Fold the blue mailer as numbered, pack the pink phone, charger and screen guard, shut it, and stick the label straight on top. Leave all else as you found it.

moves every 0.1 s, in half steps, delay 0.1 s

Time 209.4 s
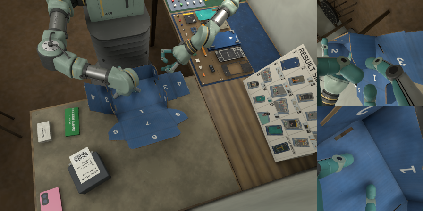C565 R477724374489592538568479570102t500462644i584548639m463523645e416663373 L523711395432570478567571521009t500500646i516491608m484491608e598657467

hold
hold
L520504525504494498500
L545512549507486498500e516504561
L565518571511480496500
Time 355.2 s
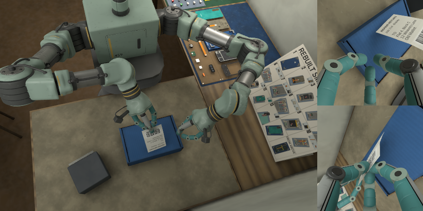C565 R507686311538575445482564574000t500491646i504502646m494503646e420627324 L538697311442580481423440478013t500515646i512493647m487492647e605661384

R498500499499508504500
R497498500499502502500
hold
hold
R497502503
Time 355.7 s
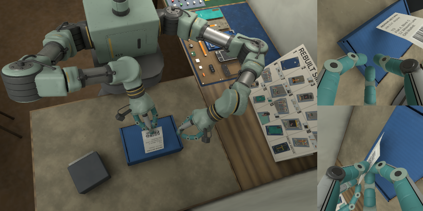C565 R507687311533575443483564575000t500491646i504502646m494503646e422626324 L538697311442580481423440478013t500515646i513493647m487492647e605661384

R497508503
R496512502
R496516505 L494498500
R491524516 L487504494
R490536531 L478512486501500498500
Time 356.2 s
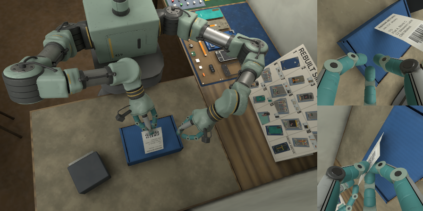C565 R506690311533575443483564575000t500491646i504502646m494503646e422627324 L538697311442580481423439478013t500515646i512493647m487492647e605661384

R487544539 L470518480503500500500
R487548539 L466518479
R487546531 L451514477
R490542523 L437508478
R493538518 L427504477
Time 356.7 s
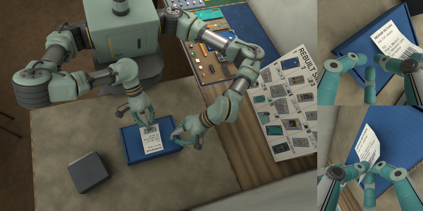C565 R504700318533575443483565575000t500491646i504502646m494503646e426631322 L530701307442580483423440477013t500515646i513493647m487492647e601663378

R494536513e516520490 L429504479500500500500
R495524509e511514493 L451502484
Re504510495
R497502503 L493498499500500500500
L497496503
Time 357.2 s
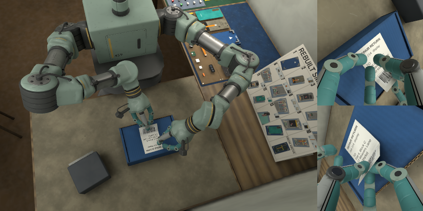C565 R504706320533575443483564575000t500491646i504502646m494503646e429634320 L519702303442580483423440477013t500515646i513493647m487492647e594663370

hold
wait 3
L496498502
hold
hold
L484502497
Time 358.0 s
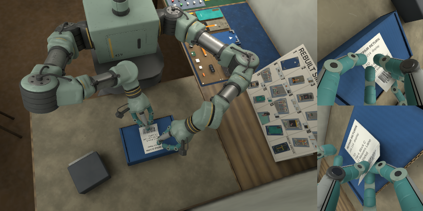C565 R504706320533575443483564575000t500491646i504502646m494503646e429634320 L519702303442580483423440477013t500515646i513493647m487492647e594663370

L472506492
L461510487
L460512485
L468520488500502500500
L480526496
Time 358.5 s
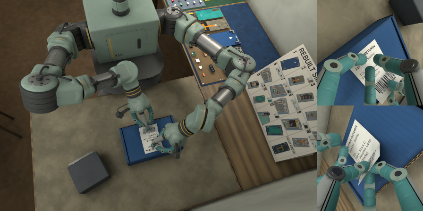C565 R504706320533575443483564575000t500491646i504502646m494503646e429634320 L513704300442580483423440477013t500515646i513493647m487492647e590664366

L487528500
L493520502
L496510502
hold
R499498502
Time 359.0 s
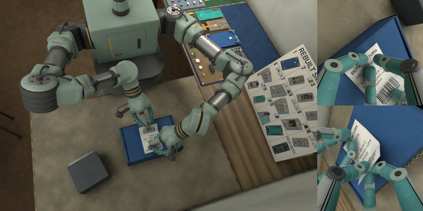C565 R504706320533575443483564575000t500491646i504502646m494503646e429634320 L511708300442580483423440478012t500515646i512494646m487494646e589667364

L497504500i501497501
hold
Li502496501m499497501
hold
L497506503m499496501
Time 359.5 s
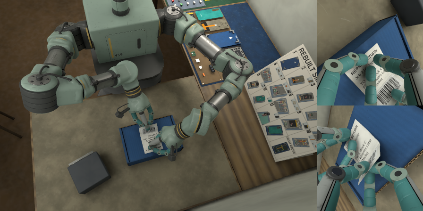C565 R504706320533575443483564575000t500491646i504502646m494503646e429634320 L511708300442580483423440478012t500515646i512494646m487494646e589667364

R499500502 L495506509i503495502
R500500500 L493506518498500499500m499495501
R498502499 L491506526496500499500
L490506531496500499500i502494503m497495502
R498502499 L489506535496500499500m496495503
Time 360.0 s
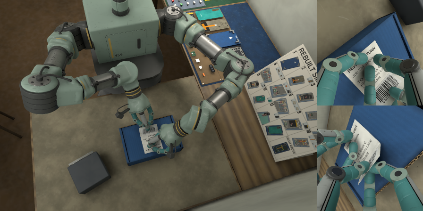C565 R504706320533575443483564575000t500491646i504502646m494503646e429635320 L510709302442579481423439480012t500515646i514495646m490493645e591667366

R500502497 L489506535497500497500i500493502m495495503
L492506528m494496503
Li499492501
Li498492501m493496503
hold
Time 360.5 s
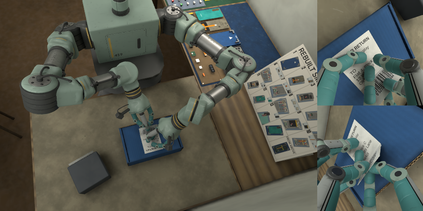C565 R504707320533575443483564575000t500491646i504502646m494503646e429635320 L509708307443580479423440481013t500515646i515494647m489493646e592667368

Li497492501m493496503
Rt500500497
Rt500495499 Li497492501m493495504
Rt500494499 Li498492501
Rt500494499
Rt500494499
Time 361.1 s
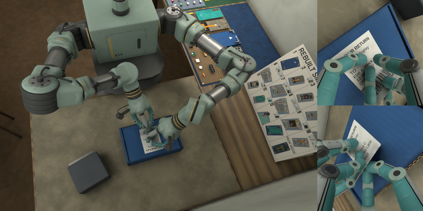C565 R504707319533575443483564575002t500483646i504498645m493499645e429635320 L509708306443579479423440481013t500515646i512493646m488493646e592666368

Rt500494499
Rt500496500
Rt500500501
hold
Lm493494503
Li501493501
Li501493502
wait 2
R495492512 L495508509i502493502m492494503
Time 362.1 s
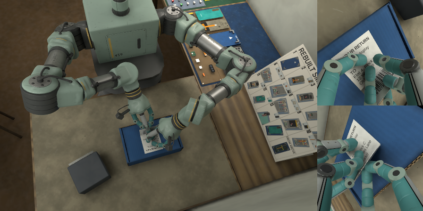C565 R504707320533575443483564575006t500479646i503497645m493498645e429635319 L509708306443580479423440481013t500515646i512492646m487493647e592666368

R492490522 L494508510
R490490533 L494508513
R486486532502500501500e502484507 L495508512i504493502m493493503
R465474523513500503500e455484506 L494508519m494493503
R442460503525500508500 L492510525i504494502e506500505
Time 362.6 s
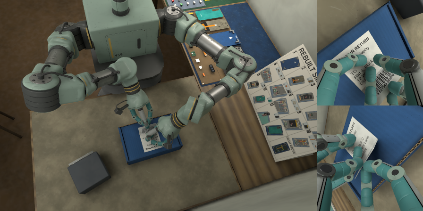C565 R502706324533576443483564575008t500479647i504494644m494496644e431633320 L508708308443580479423440481014t500515646i512492646m486493647e593666368

R427450493535500509500 L491510529501500498500m495493503
R419446486538500511500 L488510532i501493502
R411452474536500510500 L487510534i500494502
R403456459532498509500 L489510538i499494502
R397462449530500508500 L487510539503500500500
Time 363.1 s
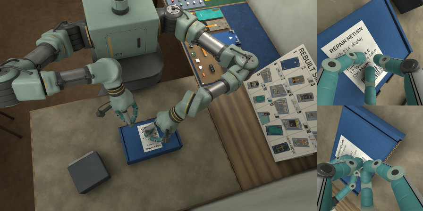C565 R485696322527589464479542588008t500479647i504494644m494496644e406631323 L507708313443580478422440482016t500515646i516492647m487492646e595665370

R394466446529500509500 L487510539i498493501
R394466446529500509500 L487510539i498493501m494493504
R401466450528500508500 L490510539i497493500
R432476466519500506500 L492510530
Li495493500m492493504
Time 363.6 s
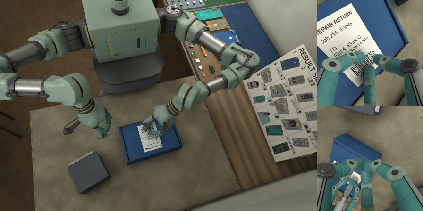C565 R462689310522596485478520596008t500479647i504494644m494496644e381636331 L505709320443579478422440482015t500515646i516493648m488492647e596665372

hold
R502498501 Li494493500
hold
Li494493499
Li493493499m492493504
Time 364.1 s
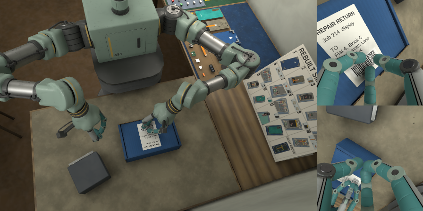C565 R460688309521597487477517596008t500479647i504494644m494496644e379636332 L504709321443579478422440482015t500515646i515493648m488493647e597665372

hold
R503498503 Lm491493504
hold
Li500495501
hold
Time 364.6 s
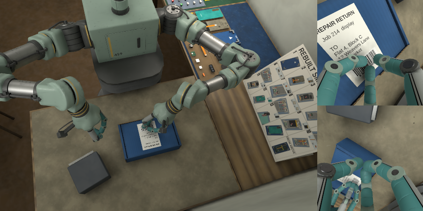C565 R460688309521597487477518596008t500479647i504494644m494496644e379636332 L504709321443579478422440482011t500515646i510492646m488493646e597665372

Li501495501m490492504
Li502495501
L495508512i503495501
L492508519503504500500m489492504
L492508522i503496502
L493508518
Li502497502m490492504
hold
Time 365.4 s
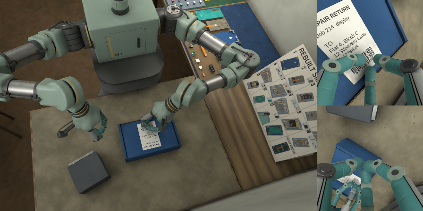C565 R460688309521597487477518596008t500479647i504494644m494496644e379636332 L503709323443579479422440483014t500515646i513492646m487493646e597665372

hold
Rt500503500i497504497m501505499 L502482507t500505500i506494502m486489503
Rt500495500i519517502m481515503 L508458509t500514500i514489501m478484502
Rt500488500i526518502m478516502 L525440511t500518500i520487500m473481500
Ri524519503m479517502 L547438516i512495499m489494498
L574448524t500507500i505500499m501503498
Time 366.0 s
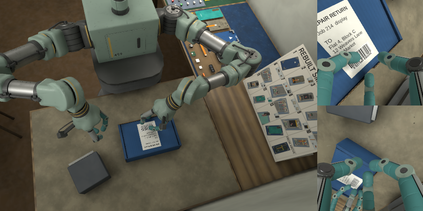C565 R460688309521597487477518596023t500475647i515505645m482506646e379636332 L505704324443580480422440482045t500526646i524483648m469480649e597662374

Rm495506501 L594458528m508507498
L607466531m507505499
L612468532
Ri499500500m501500500 L610468534
Ri499500500 L609466533
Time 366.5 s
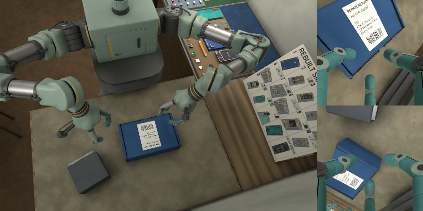C565 R460688309521597487477518596051t500467647i529517647m470516647e379636332 L525694330443580480422440482051t500533647i529483647m471483646e608660390

L609466533
L603468530
L571478521
hold
hold
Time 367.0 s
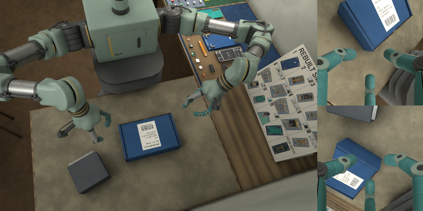C565 R460688310521597487477518596050t500467647i529517647m471516647e379636332 L548688336443579480422440482050t500533647i529483647m471483646e615660407

R497498500 L497498500
hold
hold
hold
hold
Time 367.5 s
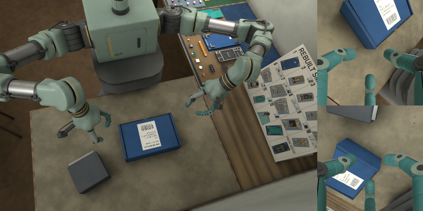C565 R460688309521597487477518596050t500467647i529517647m471516647e379636332 L549688336443580480422440482050t500533647i529483647m471483646e615660407

hold
hold
hold
hold
hold
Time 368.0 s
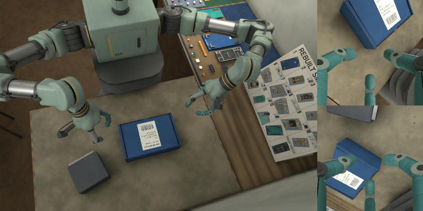C565 R460688309521597487477518596050t500467647i529517647m471516647e379636332 L549688336443580480422440482050t500533647i529483647m471483646e615660407

done
